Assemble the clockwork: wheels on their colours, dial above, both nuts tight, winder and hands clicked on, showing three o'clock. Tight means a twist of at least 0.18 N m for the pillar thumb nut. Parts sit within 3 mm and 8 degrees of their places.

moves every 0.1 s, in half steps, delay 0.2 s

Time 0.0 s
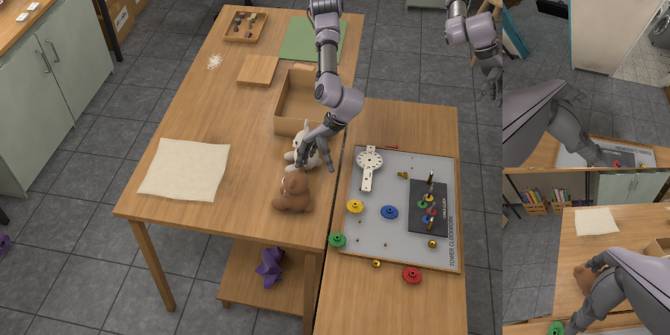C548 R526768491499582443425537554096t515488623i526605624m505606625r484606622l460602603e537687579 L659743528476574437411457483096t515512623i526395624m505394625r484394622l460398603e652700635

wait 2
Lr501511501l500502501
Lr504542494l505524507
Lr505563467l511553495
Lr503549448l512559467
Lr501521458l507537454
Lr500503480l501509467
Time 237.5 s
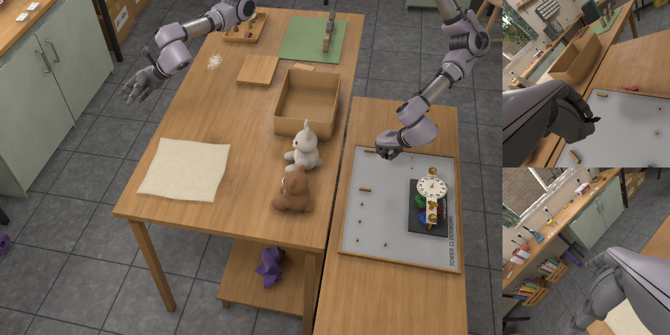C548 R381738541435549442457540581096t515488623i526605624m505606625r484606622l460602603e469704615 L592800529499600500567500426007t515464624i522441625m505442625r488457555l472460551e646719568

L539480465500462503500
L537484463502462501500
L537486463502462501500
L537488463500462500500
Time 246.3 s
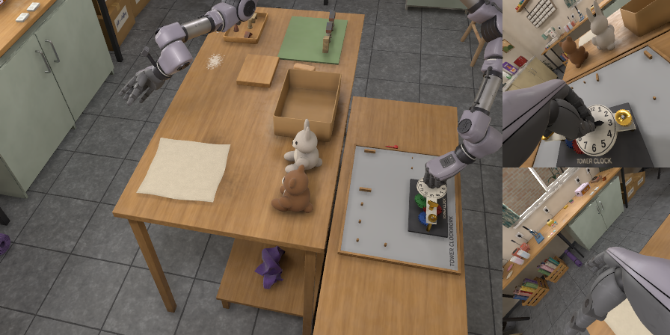C548 R381738540435549442457540581096t515488623i526605624m505606625r484606622l460602603e469704615 L621802500499600501599501513000t515462625i520453624m505454623r488457557l472460552e660698556

hold
Ll500500499
R497498500
hold
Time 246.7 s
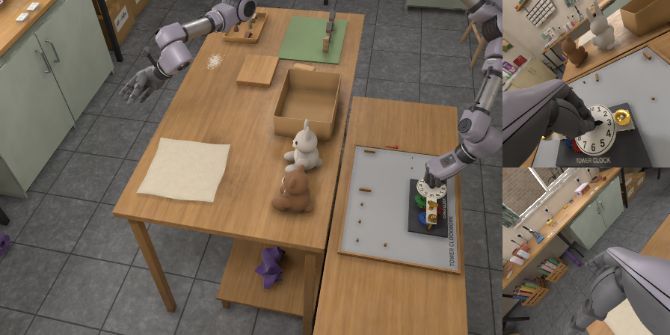C548 R381738541435549442457540581096t515488623i526605624m505606625r484606622l460602603e469704615 L622802500499600501599500513000t515460625i520453624m505455623r488458556l472460551e661697555

L493494499t501492497i500499500m500498501
L493476499t500499498i501492501m500490502r500501503l500501503
L493464505500496497500t500509500i502484502m500482503r500501505l500501506
L494468522499486486500t499514500i502483501m500481502r500503507l501502507
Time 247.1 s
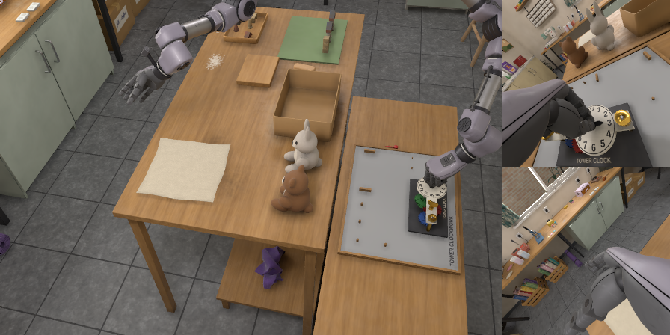C548 R381738541435549442457540581096t515488623i526605624m505606625r484606622l460602603e469704615 L621801501499600501599500513000t516460625i520452624m505455623r488458556l472460551e661696555

L494478540500478479500i501488500r500502507l500502506
L488486545497476482500m500494500
L484494539495478488500
L484498539494478489500
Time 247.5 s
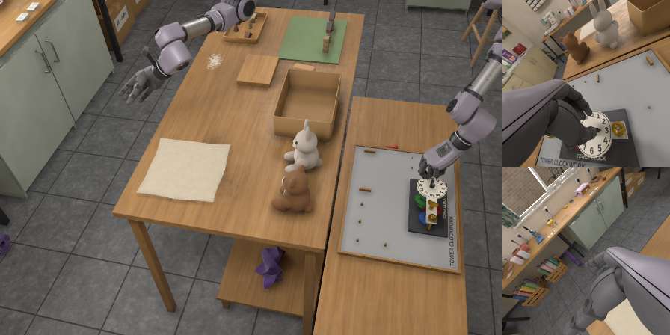C548 R381738541435549442457540581096t515488623i526605624m505606625r484606622l460602603e469704615 L620794507512599501596489526024t515473624i522434625m505434625r489461565l473463559e669683555

L487500539492478488500
L489502541491476487500
L489504549485470487500
L487504555481466486500
